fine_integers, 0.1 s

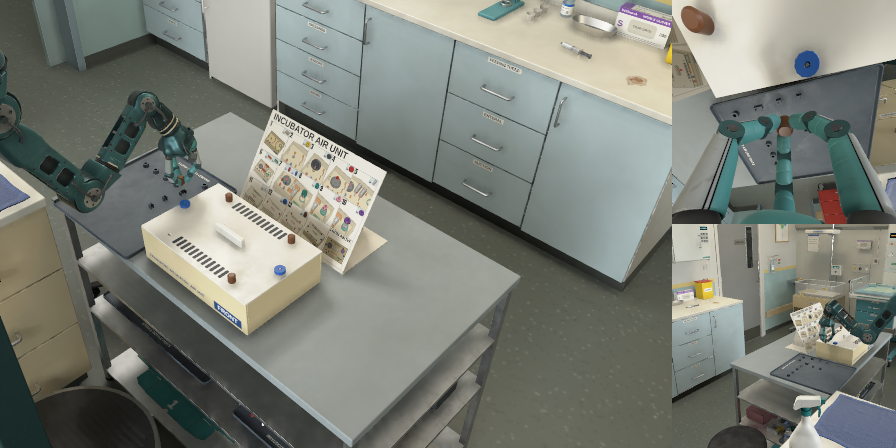R 519 -16 159, 0 1 -100, -71 70 0, 14, tips 0 -13 152, 13 8 151, -14 8 152. Base. Camera -417 -1290 1308, 60 47 -65, 64 -76 4
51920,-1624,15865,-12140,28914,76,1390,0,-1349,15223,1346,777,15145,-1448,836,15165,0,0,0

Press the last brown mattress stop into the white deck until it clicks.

48253,-5874,16857,-10638,29588,45,24,0,-74,14613,-131,-10,14348,140,43,14272,2,0,0
